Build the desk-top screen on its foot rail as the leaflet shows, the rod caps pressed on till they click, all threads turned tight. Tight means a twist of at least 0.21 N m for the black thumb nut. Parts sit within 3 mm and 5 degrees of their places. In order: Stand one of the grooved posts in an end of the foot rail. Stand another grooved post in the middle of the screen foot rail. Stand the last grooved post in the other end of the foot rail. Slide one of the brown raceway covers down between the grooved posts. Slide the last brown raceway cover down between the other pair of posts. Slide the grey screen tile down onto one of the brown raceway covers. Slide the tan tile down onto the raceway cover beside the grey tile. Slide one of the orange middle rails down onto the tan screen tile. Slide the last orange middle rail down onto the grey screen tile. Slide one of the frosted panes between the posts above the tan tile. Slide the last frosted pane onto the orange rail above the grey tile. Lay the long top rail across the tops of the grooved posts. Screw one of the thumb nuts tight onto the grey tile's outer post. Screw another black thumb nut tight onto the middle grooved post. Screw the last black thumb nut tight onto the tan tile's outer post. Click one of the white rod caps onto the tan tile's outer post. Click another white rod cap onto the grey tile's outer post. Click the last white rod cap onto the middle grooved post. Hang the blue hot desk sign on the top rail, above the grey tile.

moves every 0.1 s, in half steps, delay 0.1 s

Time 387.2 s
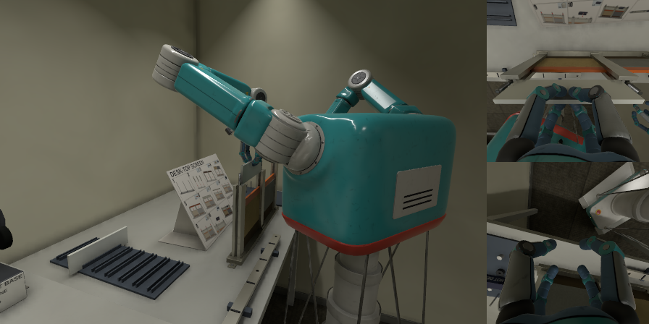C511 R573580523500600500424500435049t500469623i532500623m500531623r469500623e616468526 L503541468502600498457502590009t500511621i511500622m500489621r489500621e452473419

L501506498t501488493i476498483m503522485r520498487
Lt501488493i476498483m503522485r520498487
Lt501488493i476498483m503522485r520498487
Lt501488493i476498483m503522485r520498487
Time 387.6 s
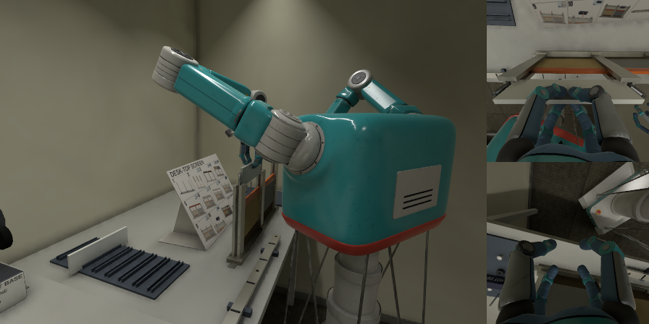C511 R573580523500600500424500435049t500469623i532500623m500531623r469500623e616468526 L503543468502600498457502590009t500511621i511500622m500489621r489500621e451474420

Lt501488493i476498483m503522485r520498487
L501500498t501488493i476498483m503522485r520498487
L501512498t501488493i476498483m503522485r520498487
L501526498t501488493i476498483m503522485r520498487
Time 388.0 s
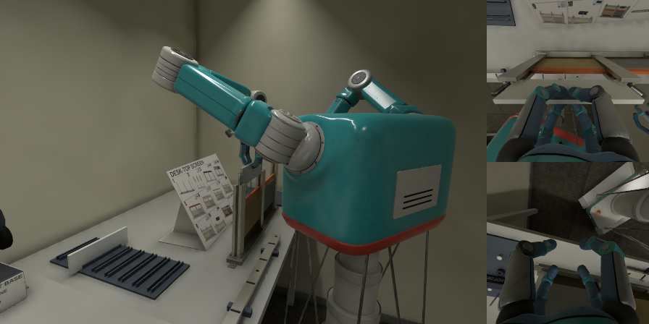C511 R573580523500600500424500435049t500469623i532500623m500531623r469500623e616468526 L503543468502600499457502590009t500511621i511500622m500489621r489500621e451474420

L503534499t501488493i476498483m503522485r520498487
L502538497499500497500t501488493i475498482m503522485r520498487
L501532498t501488493i476498483m503522485r520498487
L501522498t501488493i475498482m503522485r520498487
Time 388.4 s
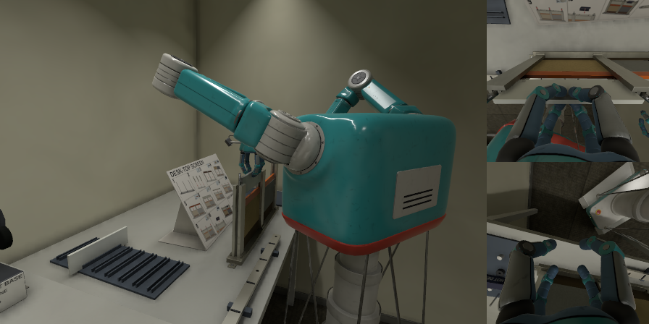C511 R573580524500600500424500435049t500469623i532500623m500531623r469500623e616468526 L503551468503600498457503590009t500511621i511500622m500489621r489500621e450478422

Lt501488493i475498482m503522485r520498487
L502500497t501488493i475498482m503522485r520498487
Lt501488493i475498482m503522485r520498487
Lt501488493i475498482m503522485r520498487
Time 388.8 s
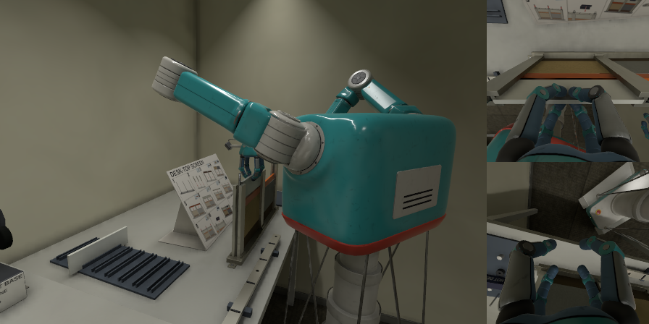C511 R573580523500600500424500435049t500469623i532500623m500531623r469500623e616468526 L503554468503600498458503591009t500511621i511500622m500489621r489500621e450479423

L503498499t501488493i475498482m503522485r520498487
L503502499t501488493i475498482m503522485r520498487
L501504498t501488493i475498482m503522485r520498487
L501506498t501488493i475498482m503522485r520498487
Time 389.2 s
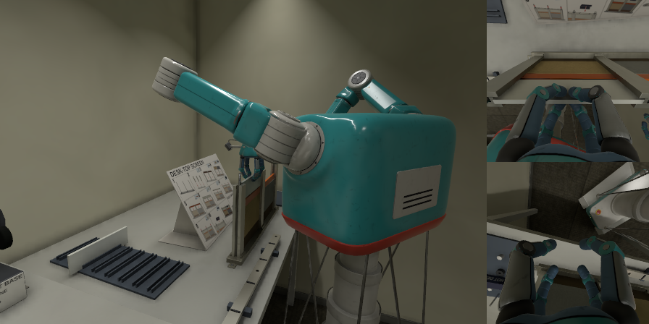C511 R573580524500600500424500435049t500469623i532500623m500531623r469500623e616468526 L503554468503600498458503591009t500511621i511500622m500489621r489500621e450480423

L501506498t501488493i475498482m503522485r520498487
L501506498t501488493i475498482m503522484r520498487e503494502
L501496498t501488493i475498482m503522484r520498487e500500500
Lt501488493i475498482m503522485r520498487
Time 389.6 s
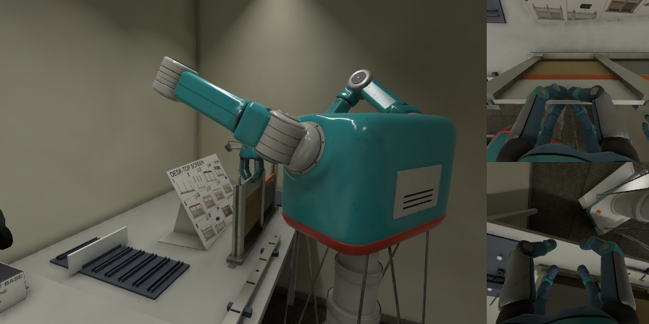C511 R573580523500600500424500435049t500469623i532500623m500531623r469500623e616468526 L503555468502600498458502591009t500511621i511500622m500489621r489500621e450479424

Lt501488493i475498482m503522484r520498487
Lt501488493i475498482m503522484r520498487
Lt501489493i475498482m503522484r520498487
Lt501489493i475498482m504522484r520498487
L501498498t501493496i484499490m502514491r513499493
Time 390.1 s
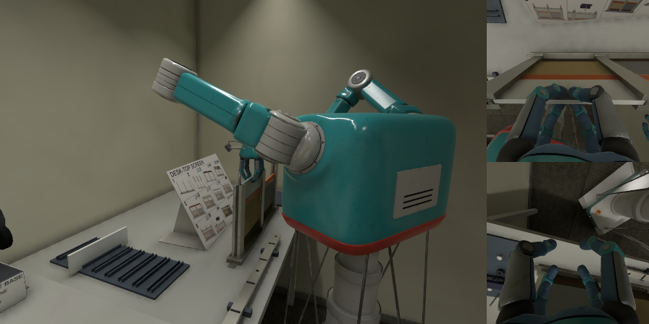C511 R573580523500600500424500435049t500469623i532500623m500531623r469500623e615468526 L503555468503600498458503591009t500511621i511500622m500489621r489500621e450480424

Lt500499500i497500499m500503499r502500499
Lt500501500i501500500m500499500r499500500
Lt500502500i503500500m500498500r498500500
Lt500503500i503500500m500497500r497500500
Lt500504500i504500500m500496500r496500500
Li504500500
hold
